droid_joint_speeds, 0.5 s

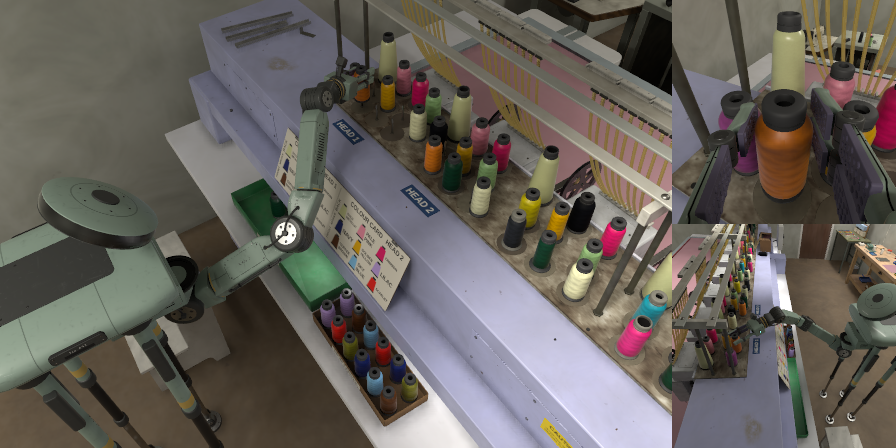R joints 23 113 -59 63 -107 56 21, 960 201 580, 86 44 -26, 46 -89 0, 44. Torso joints 610. Base. Camera 188 -1024 1561, 31 59 -75, 85 -53 -7

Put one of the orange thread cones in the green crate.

[0.23, 0.02, 0.33, 0.32, -0.01, 0.31, 0.09, 0.83, 0.000, 0.000, 0.000, 0.000]
